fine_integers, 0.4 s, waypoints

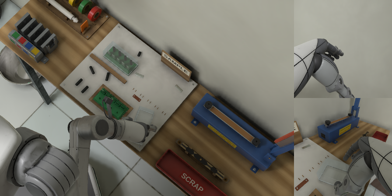R 388 -314 51, 46 3 -89, 11 -99 2, 41, tips 12 11 131, 16 89 132, 7 47 74, -11 44 65. L 442 55 699, 36 -89 -28, -91 -26 -33, 104, tips 9 10 133, 25 -112 135, 7 -113 135, -11 -113 131. Camera -13 -516 1665, 29 13 -95, 44 -90 1
38774,-31435,5053,-30406,-1703,-7432,4069,1247,1135,13056,1593,8912,13163,718,4737,7363,-1068,4449,6474,44210,5536,69865,15714,-15211,14980,10370,877,987,13310,2492,-11248,13484,651,-11252,13532,-1136,-11321,13129

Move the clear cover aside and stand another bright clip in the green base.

41591,-33048,7978,-30057,-3371,-7291,2584,1502,2287,12225,1700,7859,12383,618,4673,8008,-1068,4365,7151,44205,5565,69866,15711,-15222,14988,10370,877,987,13310,2492,-11248,13484,651,-11251,13532,-1136,-11321,13130
